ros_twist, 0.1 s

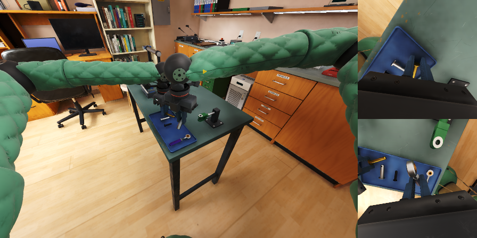R 531 12 78, 6 -6 -100, -50 -86 2, 14. L 661 104 19, 2 5 -100, 88 -47 -1, 17. Camera 147 5 404, 77 3 -64, 5 -100 0

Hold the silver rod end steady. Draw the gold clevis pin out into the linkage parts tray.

right_twist: {linear: {x: 0.000, y: 0.000, z: 0.000}, angular: {x: 0.00, y: 0.00, z: 0.00}}
right_gripper: {position: 0.000}
left_twist: {linear: {x: 0.000, y: 0.000, z: 0.000}, angular: {x: 0.00, y: -0.04, z: 0.04}}
left_gripper: {position: 0.032}
